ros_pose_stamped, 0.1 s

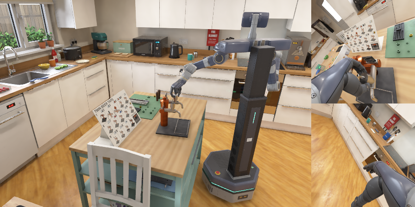R 330 -404 256, 0 0 -100, 100 0 0, 96, tips 15 -12 123, 21 106 124, 4 106 125, -13 107 122, -28 104 102. L 1 596 244, -1 -1 -100, 17 -99 1, 26, tips 17 -26 124, 24 -67 125, 7 -66 125, -10 -42 56, -22 -42 51. Base. Camera -1458 1060 877, 89 -18 -42, -21 -98 0
right_pose: {position: {x: 0.3299, y: -0.4043, z: 0.2557}, orientation: {x: -0.707, y: -0.707, z: 0.000, w: 0.001}}
right_gripper: {position: 0.0960}
right_thumb: {thumb_x: 0.0150, thumb_y: -0.0120, thumb_z: 0.1231}
right_index: {index_x: 0.0211, index_y: 0.1056, index_z: 0.1242}
right_middle: {middle_x: 0.0040, middle_y: 0.1063, middle_z: 0.1253}
right_ring: {ring_x: -0.0125, ring_y: 0.1067, ring_z: 0.1216}
right_little: {little_x: -0.0281, little_y: 0.1044, little_z: 0.1022}
left_pose: {position: {x: 0.0011, y: 0.5961, z: 0.2437}, orientation: {x: 0.997, y: 0.083, z: -0.006, w: 0.004}}
left_gripper: {position: 0.0258}
left_thumb: {thumb_x: 0.0168, thumb_y: -0.0256, thumb_z: 0.1243}
left_index: {index_x: 0.0244, index_y: -0.0671, index_z: 0.1251}
left_middle: {middle_x: 0.0065, middle_y: -0.0656, middle_z: 0.1252}
left_ring: {ring_x: -0.0098, ring_y: -0.0419, ring_z: 0.0560}
left_little: {little_x: -0.0219, little_y: -0.0418, little_z: 0.0510}
base: {forward: 0.0000, left: 0.0000, turn_left: 0.000}

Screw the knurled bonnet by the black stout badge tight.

right_pose: {position: {x: 0.3298, y: -0.4042, z: 0.2557}, orientation: {x: -0.707, y: -0.707, z: 0.001, w: 0.001}}
left_pose: {position: {x: 0.0018, y: 0.5959, z: 0.2433}, orientation: {x: 1.000, y: 0.009, z: -0.002, w: 0.001}}
left_gripper: {position: 0.0110}
left_thumb: {thumb_x: 0.0161, thumb_y: -0.0461, thumb_z: 0.1183}
left_index: {index_x: 0.0228, index_y: -0.0578, index_z: 0.1226}
left_middle: {middle_x: 0.0062, middle_y: -0.0569, middle_z: 0.1218}
left_ring: {ring_x: -0.0099, ring_y: -0.0421, ring_z: 0.0559}
left_little: {little_x: -0.0215, little_y: -0.0418, little_z: 0.0508}
base: {forward: 0.0001, left: -0.0001, turn_left: 0.000}
